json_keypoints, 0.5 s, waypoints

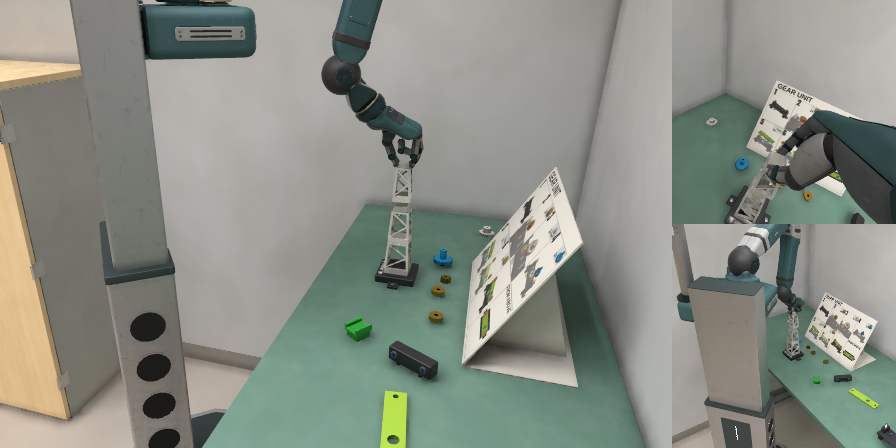R 455 -79 1041, 26 26 -93, 76 -66 2, 8, tips 15 31 124, 16 63 125, 7 45 63. Base. Camera -127 -1017 1355, 38 84 -39, 91 -41 2
{"arm": {"points": [424.7, -110.5, 1152.9, 444.7, -69.9, 1040.9, 465.9, -88.3, 1041.5], "thumb": [15.4, 30.9, 124.2], "index": [15.7, 62.8, 125.4], "middle": [6.7, 45.1, 63.3]}, "base": [0.0, 0.0, 0.000]}

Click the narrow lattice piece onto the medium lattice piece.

{"arm": {"points": [428.7, -110.0, 1145.1, 452.3, -68.9, 1034.4, 467.1, -82.3, 1034.4], "thumb": [16.3, 43.7, 120.6], "index": [17.4, 50.7, 121.9], "middle": [6.7, 45.1, 63.2]}, "base": [0.0, 0.0, 0.001]}
